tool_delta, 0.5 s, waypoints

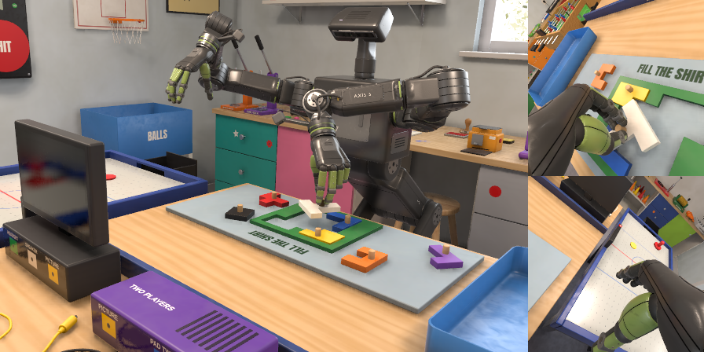R -188 174 1405, 0 100 0, -67 0 -74, 96, tips 15 -12 123, 21 106 124, 4 106 125, -13 107 122, -28 104 102. L 145 353 1097, 1 100 0, -22 0 98, 4, tips 15 -37 125, 24 -54 126, 6 -58 126, -10 -41 62, -22 -39 56. Base. Camera 436, 1 27 96, 100 -4 0

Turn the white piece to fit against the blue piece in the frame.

R501500500500500500500 L500501497499501567496t501494498i500503499m500504499r500501501l500500500 B500501500
